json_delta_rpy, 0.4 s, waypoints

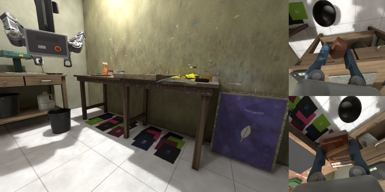R 270 -134 841, 0 0 -100, 0 100 0, 53. L 270 136 841, 0 0 -100, 0 100 0, 31. Base. Camera -1457 -120 770, 81 -56 -20, -56 -83 3

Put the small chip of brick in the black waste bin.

{"right": {"position": {"x": 0.1, "y": 0.2, "z": -102.0}, "rotation": {"roll": 0.0, "pitch": -0.1, "yaw": 0.0}, "grip": 0.69}, "left": {"position": {"x": 0.1, "y": 0.3, "z": -101.9}, "grip": 0.00}, "base": {"forward": 0.6, "left": 0.6, "turn_left": 0.0}}
